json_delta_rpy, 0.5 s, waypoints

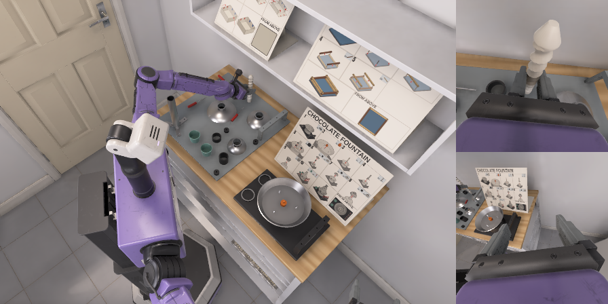R 608 -435 389, 55 65 -53, 77 -64 0, 94. L 563 598 91, 77 36 -53, 42 -91 1, 25. Base. Camera 200 -490 1325, 12 52 -85, 98 -22 0

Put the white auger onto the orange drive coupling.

{"right": {"position": {"x": 0.0, "y": -0.4, "z": 0.8}, "rotation": {"roll": -0.8, "pitch": 0.0, "yaw": -0.5}}, "left": {"position": {"x": 1.8, "y": -82.4, "z": 60.0}, "rotation": {"roll": 0.0, "pitch": 0.0, "yaw": -7.0}, "grip": 0.16}, "base": {"forward": 0.0, "left": 0.0, "turn_left": -0.1}}
